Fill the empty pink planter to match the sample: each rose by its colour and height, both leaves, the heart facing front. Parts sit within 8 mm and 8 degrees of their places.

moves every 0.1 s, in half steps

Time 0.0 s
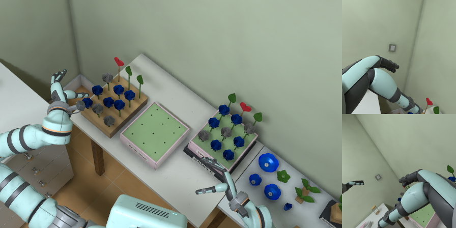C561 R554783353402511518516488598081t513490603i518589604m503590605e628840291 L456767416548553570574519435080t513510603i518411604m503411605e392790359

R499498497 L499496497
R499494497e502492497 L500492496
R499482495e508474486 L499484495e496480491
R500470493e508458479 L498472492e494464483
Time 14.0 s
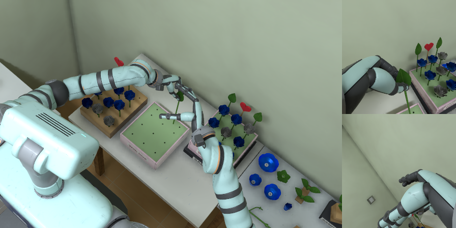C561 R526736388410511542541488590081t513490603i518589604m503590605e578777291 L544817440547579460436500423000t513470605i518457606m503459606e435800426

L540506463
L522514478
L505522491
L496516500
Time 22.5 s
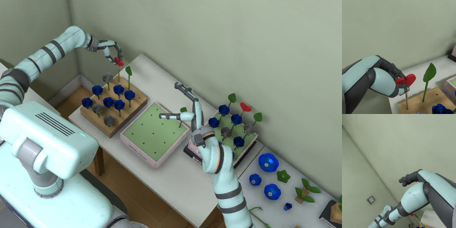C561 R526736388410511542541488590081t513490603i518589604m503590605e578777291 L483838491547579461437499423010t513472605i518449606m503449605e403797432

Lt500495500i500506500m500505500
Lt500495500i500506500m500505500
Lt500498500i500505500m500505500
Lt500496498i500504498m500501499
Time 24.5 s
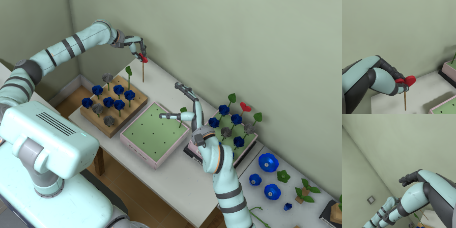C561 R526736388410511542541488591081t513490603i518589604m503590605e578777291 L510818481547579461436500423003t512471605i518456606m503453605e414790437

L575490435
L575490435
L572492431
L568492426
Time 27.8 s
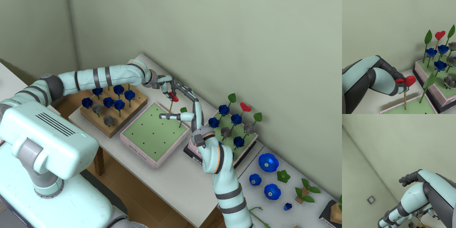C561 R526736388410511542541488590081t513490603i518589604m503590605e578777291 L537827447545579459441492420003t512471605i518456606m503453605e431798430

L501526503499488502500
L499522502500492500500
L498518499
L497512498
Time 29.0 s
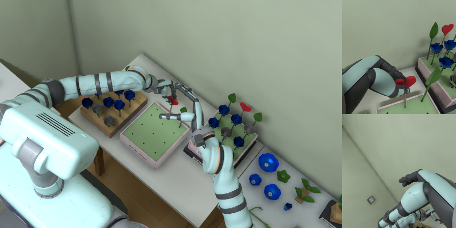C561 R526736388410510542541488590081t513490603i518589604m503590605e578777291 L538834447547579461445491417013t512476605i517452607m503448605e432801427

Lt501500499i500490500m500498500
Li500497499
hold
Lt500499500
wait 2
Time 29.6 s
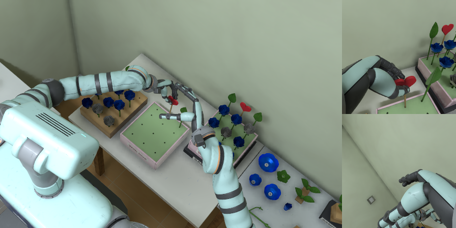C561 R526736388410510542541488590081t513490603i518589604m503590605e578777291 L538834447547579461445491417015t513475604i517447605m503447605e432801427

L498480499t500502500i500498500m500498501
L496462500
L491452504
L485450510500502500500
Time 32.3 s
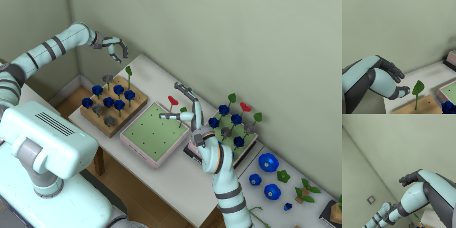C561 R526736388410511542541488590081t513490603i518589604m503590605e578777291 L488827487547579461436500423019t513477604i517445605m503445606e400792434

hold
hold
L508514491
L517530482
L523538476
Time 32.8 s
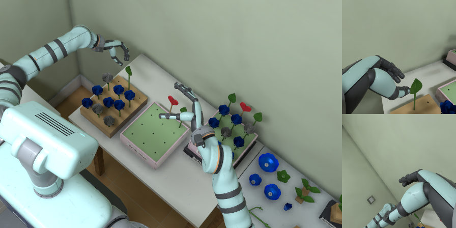C561 R526736388410511542541488590081t513490603i518589604m503590605e578777291 L490830485547579461436500423019t513477604i517445605m503445606e401794433

L524540475t500497500i500503500m500504500
L522532478501502498500t500495500i500505500m500506500
L515522486t500495500i500505500m500506500
L507510492500500500500t500495500i500506500m500506500
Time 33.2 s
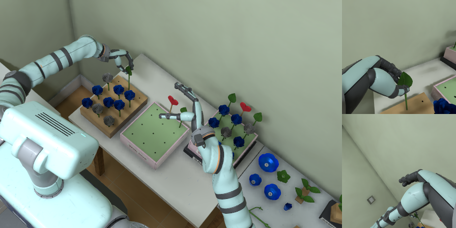C561 R526736388410511542541488590081t513490603i518589604m503590605e578777291 L494838481547579460436500423010t513473604i517449606m503450606e404798431

L500500496t500496500i500506500m500506500
Lt500496500i500506500m500506499
Lt500495500i500506499
Lt500498500m501501500
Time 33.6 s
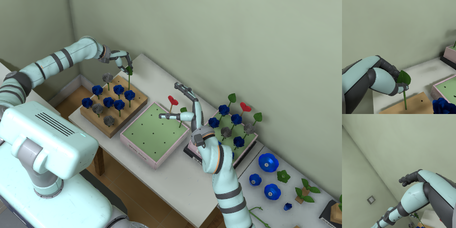C561 R526736388410511542541488590081t513490603i518589604m503590605e578777291 L494839481547579460436500423001t513469605i517455606m503456606e404799431

Lt500496498m501502499
Li500502499
Lt500494498i500504499m500504499
L499494497t500495499i500503499m500503499
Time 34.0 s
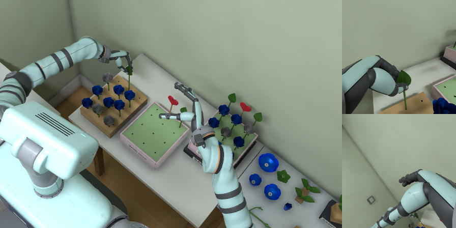C561 R526736388410511542541488590081t513490603i518589604m503590605e578777291 L495839481547579460436500423000t513469604i518456606m504457606e404798431

L499478497
L499460497t501496499m500502499
L498442499500498500500i500502499
L502428497
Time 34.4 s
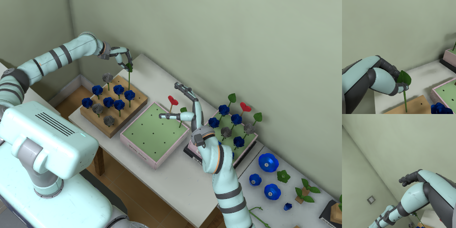C561 R526736388410511542541488591081t513490603i518589604m503590605e578777291 L495831481547579461436500423000t513469605i518456605m503457606e402795433

L511434488
L523448476t500497499
L545462462
L563474447i499502500
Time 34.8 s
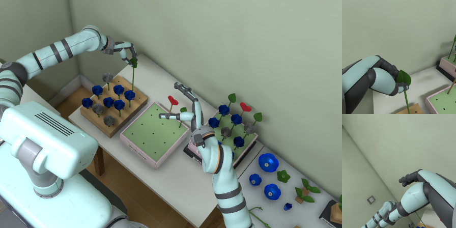C561 R526736388410511542541488590081t513490603i518589604m503590605e578777291 L500820476548579461437500423000t513469605i518456605m503457606e403791436

L572482440
L573486438
L569488441
L562490446
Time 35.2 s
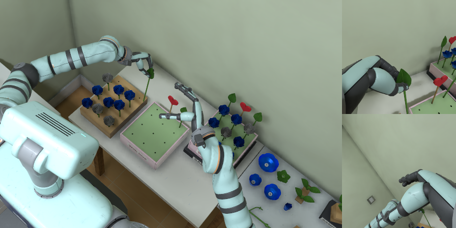C561 R526736388410511542541488590081t513490603i518589604m503590605e578777292 L517817463548579461437500423000t513469605i517456606m503457606e412792436

L551496456
L537504468
L517516482
L503522495
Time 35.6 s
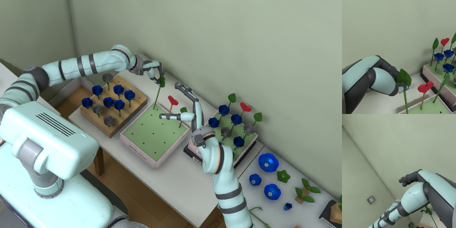C561 R526736388410510542541488590081t513490603i518589604m503590605e578777291 L525819456548579461437500423000t513469605i517456606m503457606e419794434

L497514498
hold
hold
hold
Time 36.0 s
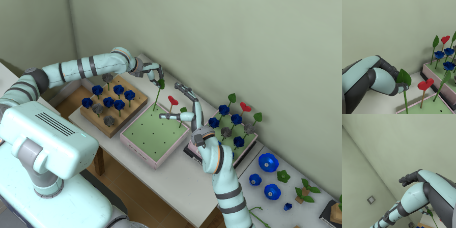C561 R526736388410511542541488590081t513490603i518589604m503590605e578777291 L525821456548579461437500423000t513469605i517456606m503457606e419795434

L498500499506508494500
L499502497509514489500
L498502496510514487500
L498502496510512487500
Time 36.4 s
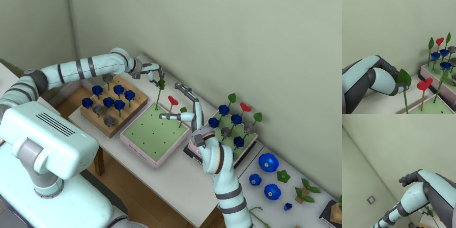C561 R526736388410511542541488590081t513490603i518589604m503590605e578777291 L525822456549578461431508428000t513469605i517456606m503457606e417797433

L498500499507508492500
L498498499
hold
hold
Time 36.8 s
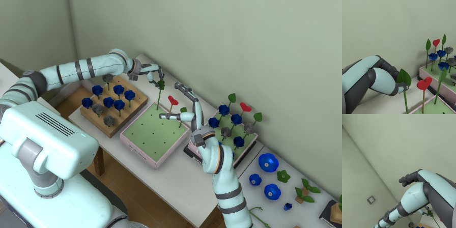C561 R526736388410511542541488590081t513490603i518589604m503590605e578777291 L525822456551577462429513431000t513469605i517456606m503457606e417797432

L498500496
L498502496
L498504499
L498506499
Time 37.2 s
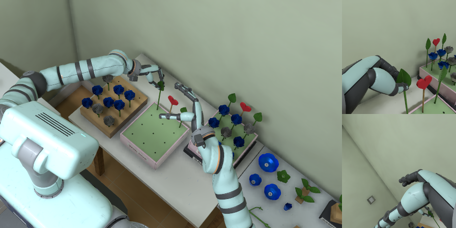C561 R526736388410511542541488590081t513490603i518589604m503590605e578777291 L525824456551577462429513431000t513469605i517456606m503457606e417798432

L499506497
L498504499
L498502499
hold
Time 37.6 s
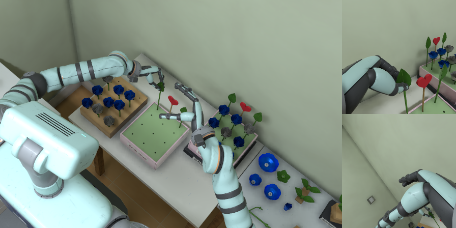C561 R526736388410511542541488590081t513490603i518589604m503590605e578777291 L525825456551577462429513431000t513469605i517456606m503457606e417799432

hold
hold
L498506499500498500500
L500514500500494500500
L500522500502492501500
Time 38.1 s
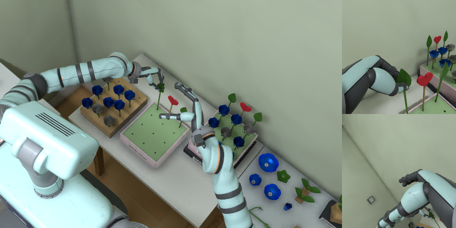C561 R526736388410511542541488590081t513490603i518589604m503590605e578777291 L526827456551577463430512430000t513469605i517456606m503457606e417800431

L498526499502494501500
L498522499500496500500
L498518499
L498512499
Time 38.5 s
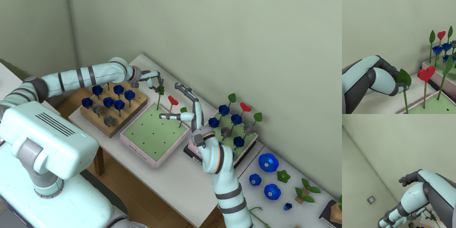C561 R526736388410511542541488590081t513490603i518589604m503590605e578777291 L526833456552578465432512427000t513469605i517456606m503457606e418802429

L498506499t500498500m500501500
Lt500499500i500501500
Lt500501500i500499500m500499500
Li500498500m500498500
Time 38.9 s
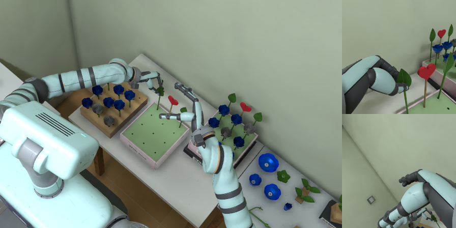C561 R526736388410511542541488590081t513490603i518589604m503590605e578777291 L526834456552578465432512427001t513470605i517455606m503457606e418802428

Lt500502500i500498500m500497500
Lt500502500i500493501m500497500
Lt500505500i500490500m500493500
Lt500506499i500488500m500492499
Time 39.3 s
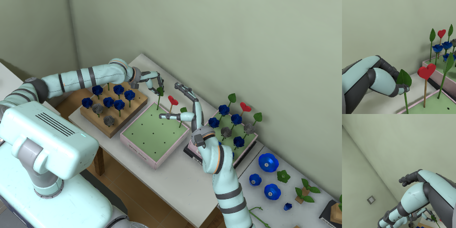C561 R526736388410511542541488590081t513490603i518589604m503590605e578777291 L526834456552578465432512427008t513473605i517452607m503453606e418802428

Lt500503500i500491500
Lt500499500i500498499m500497500
Lt500498500
hold
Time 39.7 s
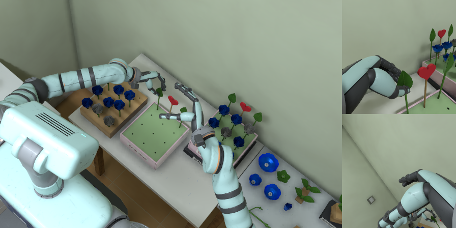C561 R526736388410511542541488590081t513490603i518589604m503590605e578777291 L526834456552578465432512427016t513475605i517446606m503447605e418802428

hold
hold
L488482505t500505500i501495500m500495500
L475468511499498502500t500511500i501489500m500489500
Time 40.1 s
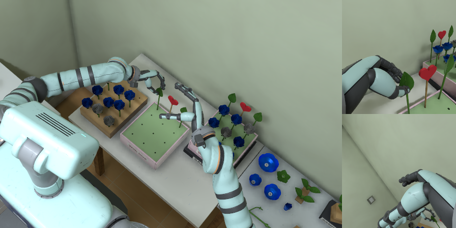C561 R526736388410510542541488590081t513490603i518589604m503590605e578777291 L524832457552578465433512427020t513477605i518444605m503444605e417802429

L457462519497492501500t500515500i500484500m500485500
L443464522498482499500t500515500i500485500m500485500
L430480522497474498500
L424496519496468500500e443526471
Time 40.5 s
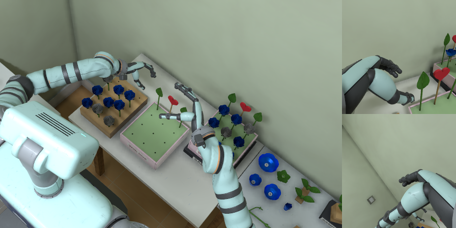C561 R526736388410511542541488591081t513490603i518589604m503590605e578777291 L511826462557577472445511417052t513493605i518428605m503428605e406801429

L428506516496464500500e450534462
L435512513497462498500
L437514512497464498500
L440514512494464499500
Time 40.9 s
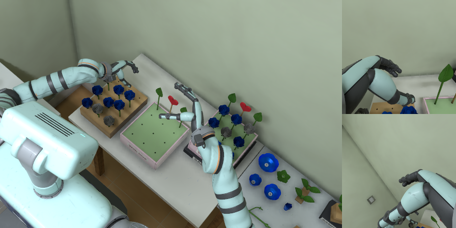C561 R526736388410511542541488590081t513490603i518589604m503590605e578777291 L497829466564575486470508405054t513494605i518427605m503427605e396809420

L443512511494464499500
L443512511496464500500
L440512512496462500500
L440512512496462500500
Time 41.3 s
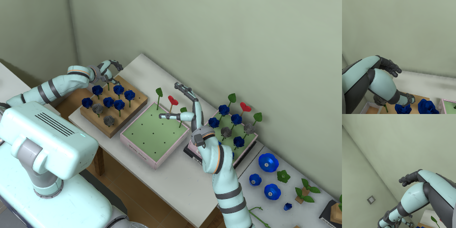C561 R526736388410511542541488591081t513490603i518589604m503590605e578777292 L484832469567575502498504400054t513494605i518427605m503427605e391815410

L438514511496464500500
L436516511496464500500
L434518515497464501500
L435520516498466499500e493516464
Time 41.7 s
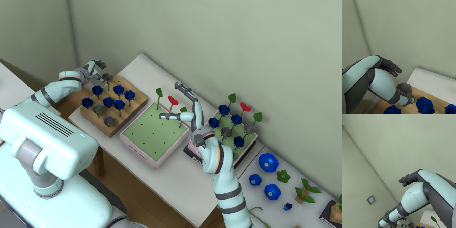C561 R526736388410511542541488590081t513490603i518589604m503590605e578777292 L470835473564575518525501403054t513494605i518427605m503427605e389820400

L457524514497474498500
L480524511497484501500
L492514507
L497502501500498500500
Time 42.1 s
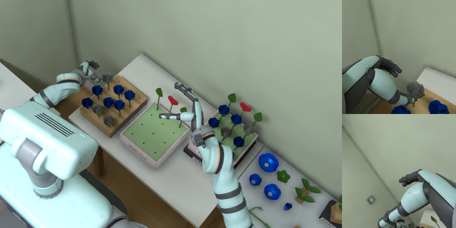C561 R526736388410511542541488590081t513490603i518589604m503590605e578777292 L465840476562575523534500406054t513494605i518427605m503427605e389822397

hold
hold
L512510503
L527524509
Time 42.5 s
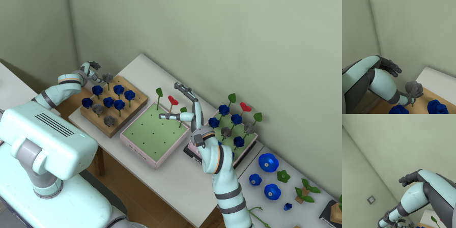C561 R526736388410511542541488590081t513490603i518589604m503590605e578777292 L467842476562575523535500406054t513494605i518427605m503427605e391822397

L532530512
L531532511t500497500i500503500m500503500
L525526508t500495500i500505500m500505500
L517518503m500505500
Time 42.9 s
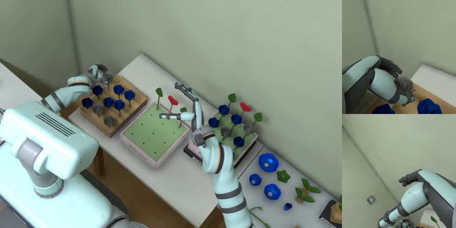C561 R526736388410511542541488590081t513490603i518589604m503590605e578777292 L474849479562575523535500406047t513491605i518431605m503431605e397824398

L508508502t500496500i500505500m500505500
Lt500496500i500505500m500505500
Lt500496500i500505500m500505500
Lt500496500i500505500m500505500
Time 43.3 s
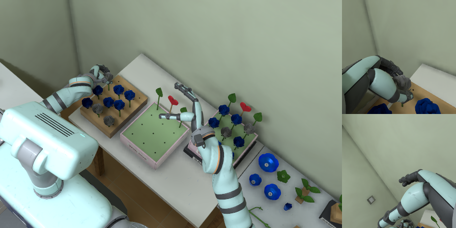C561 R526736388410511542541488590081t513490603i518589604m503590605e578777292 L474850479562575523535500406039t513488605i518436606m503437605e398824399

Lt500501500i500501500m500505500
Lm500505500
Lt500498500i500502500m500501500
Lt500493499i500504499
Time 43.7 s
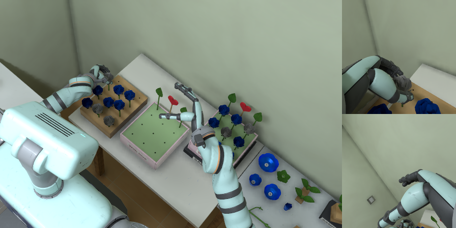C561 R526736388410511542541488590081t513490603i518589604m503590605e578777292 L474850479562575523535500406038t513489605i518437606m503440606e398824399

hold
Lm500502499
L498498499i500504500
hold
hold
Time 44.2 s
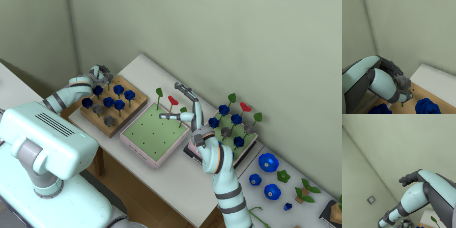C561 R526736388410511542541488590081t513490603i518589604m503590605e578777292 L474850479562575523535500406035t512486604i518438605m503439605e398824399

hold
L497478498t501497500
L497458498500502500500i500502500e493492512
L498440499t501498500m500501500e494490518
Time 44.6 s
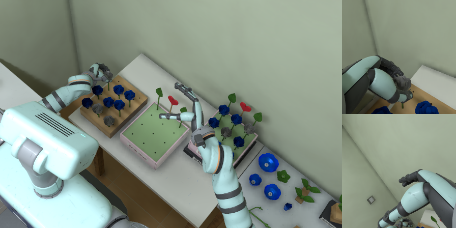C561 R526736388410511542541488590081t513490603i518589604m503590605e578777292 L474845479563575523534500406035t513487604i518438606m503440605e397823400

L498426499t500498500e503492515
L502414497e511494518
L507408492e520494521
L515406486e535496520
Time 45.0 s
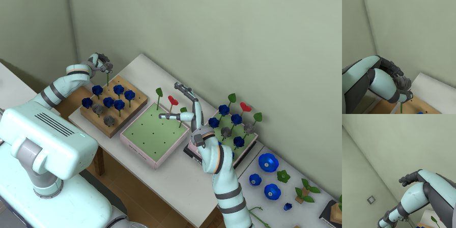C561 R526736388410511542541488591081t513490603i518589604m503590605e578777292 L474828479563575523534500406035t513487605i518438606m503440605e400821404

L529406478t500498500e551496520
L545420466e566498513
L561436455e577500503
L572456444e578502492
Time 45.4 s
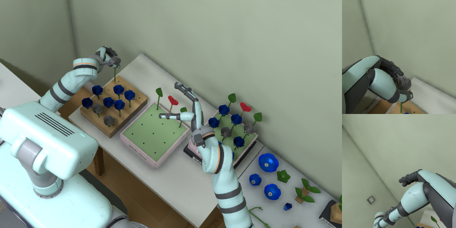C561 R526736388410511542541488590081t513490603i518589604m503590605e578777292 L484811472563575522534500406035t513487605i518438606m503440605e413821406

L578476441e574502485
L579494440e558498492
L579506440e536490509
L578516441e531486514
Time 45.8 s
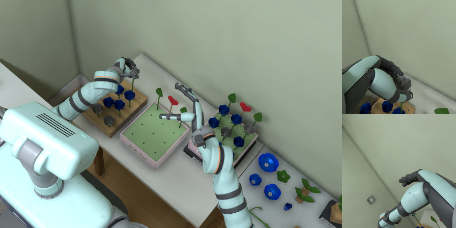C561 R526736388410510542541488590081t513490603i518589604m503590605e578777292 L502809458562575523534500406035t513487605i518438606m503440605e426820405

L577520443e534484513
L575524442e542488499
L575526442e549492482
L576524440e555492477
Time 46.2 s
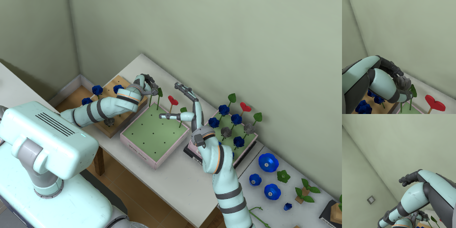C561 R526736388410511542541488590081t513490603i518589604m503590605e578777291 L520815446562575523534501406035t513487605i518438606m503440605e436818404

L575524442e556490475
L572532444e554488476
L568538447e548486477
L552546458e535488483
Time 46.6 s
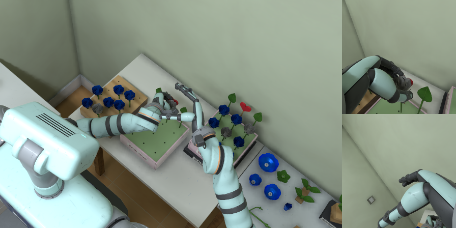C561 R526736388410510542541488590081t513490603i518589604m503590605e578777291 L537822433562575523534501406035t513487605i518438606m503440605e448815399

L535552472e519490495
L515544486e507494504
L502532497e499498506
L496516500
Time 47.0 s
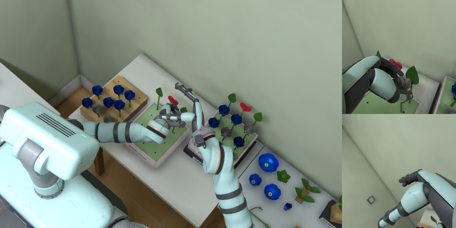C561 R526736388410510542541488590081t513490603i518589604m503590605e578777292 L542832430563574523534501406035t513487605i518438606m503440605e450814398

hold
hold
L497498501
hold
